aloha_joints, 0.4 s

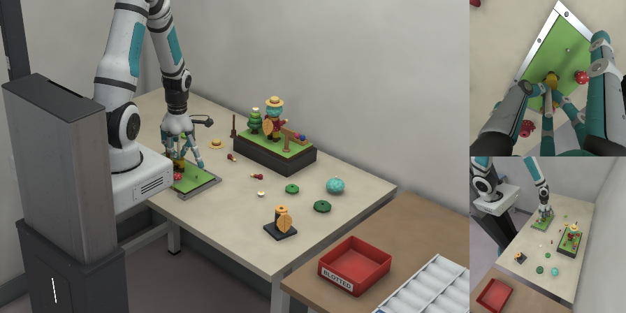R joints -22 25 131 1 25 -138, 417 150 76, 0 0 -100, -94 35 1, 7, tips 0 -12 146, 99 -32 140, 8 10 147, -7 8 146, -89 -29 145. Torso joints 709. Base. Camera -848 -1222 1176, 64 57 -51, 67 -74 2
[-0.392, 0.434, 2.281, 0.012, 0.429, -2.402, 0.05, 0.000, -0.012, 0.146, 0.099, -0.032, 0.140, 0.008, 0.010, 0.147, -0.007, 0.008, 0.146, -0.089, -0.029, 0.145, 0.709, 0.000, 0.000, 0.000]

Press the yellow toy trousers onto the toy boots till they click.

[-0.391, 0.378, 2.290, 0.012, 0.475, -2.402, 0.25, 0.000, -0.029, 0.146, 0.111, -0.036, 0.131, 0.016, 0.023, 0.147, -0.017, 0.023, 0.146, -0.107, -0.035, 0.134, 0.710, 0.000, 0.000, 0.000]
